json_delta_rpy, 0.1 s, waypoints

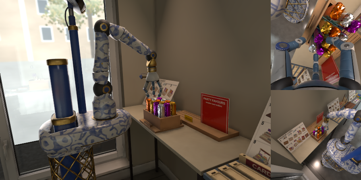R 385 -18 228, 5 2 -100, 100 0 5, 63, tips 0 -40 147, 34 20 147, -34 20 147. Base. Camera -108 -944 449, 36 92 -18, 93 -38 -5

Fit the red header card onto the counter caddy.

{"arm": {"position": {"x": -0.1, "y": 0.0, "z": -0.2}, "grip": 0.45, "thumb": {"thumb_x": 0.0, "thumb_y": -0.5, "thumb_z": -0.1}, "index": {"index_x": 0.0, "index_y": 0.2, "index_z": -0.1}, "middle": {"middle_x": -0.7, "middle_y": -0.1, "middle_z": 0.0}}, "base": {"forward": 2.0, "left": -29.2, "turn_left": 0.0}}
